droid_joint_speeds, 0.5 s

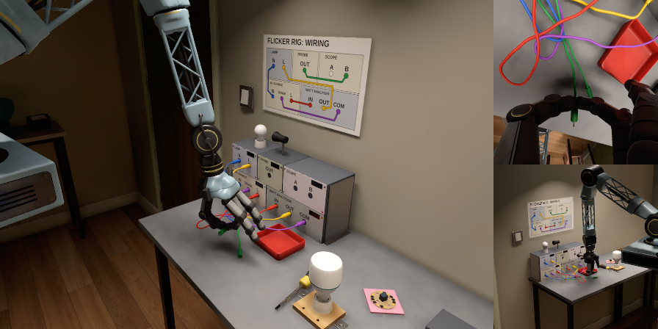R joints -8 53 -15 122 35 3 37, 589 -99 68, 6 -18 -98, 29 -94 19, 0, tips 0 -12 157, 30 95 176, 0 8 160, -30 99 175. Torso joints 678. Base. Camera -19 -688 620, 71 59 -38, 64 -77 -1

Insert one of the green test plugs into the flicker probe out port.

[0.04, -0.17, 0.06, 0.06, -0.36, -0.08, -0.37, 1.00, 0.000, 0.008, -0.005, 0.000, 0.008, -0.004, 0.000, -0.009, -0.007, 0.000, 0.005, -0.004, 0.000, 0.000, 0.000, 0.000]
